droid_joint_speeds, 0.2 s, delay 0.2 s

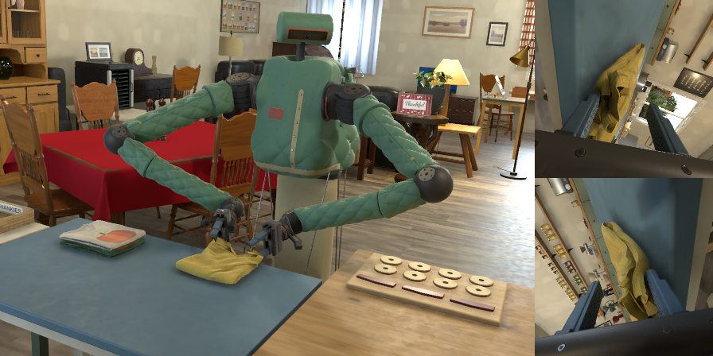R joints 70 34 -121 125 -26 -84 25, 618 -22 46, 93 24 -28, -29 0 -96, 57. L joints 67 48 -119 128 -33 -74 24, 617 123 45, 93 -25 -28, 29 0 96, 61. Torso joints 743. Base. Camera 2171 892 746, -87 -41 -25, -44 90 6

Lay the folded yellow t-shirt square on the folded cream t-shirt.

[0.18, 0.05, 0.09, 0.03, 0.81, 0.35, -0.06, 0.60, 0.22, 0.01, 0.05, 0.02, 0.88, 0.30, -0.15, 0.60, 0.000, 0.000, 0.000, 0.00]
